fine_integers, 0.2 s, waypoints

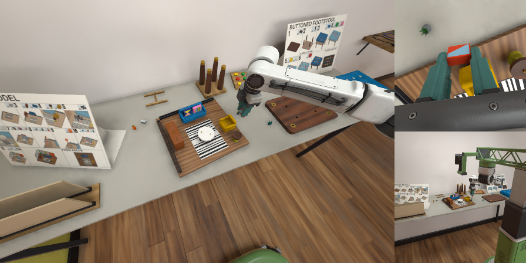R 819 -159 97, 1 0 -100, -99 13 -1, 29. Base. Head -20 57. Camera 508 171 559, 51 -18 -84, -34 -94 0
81878,-15892,9658,-20638,23606,-123,2904,0,0,0,-3497,10016

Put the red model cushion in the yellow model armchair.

81492,-12244,12610,-22025,22352,-50,1925,-6,28,0,-3451,10018
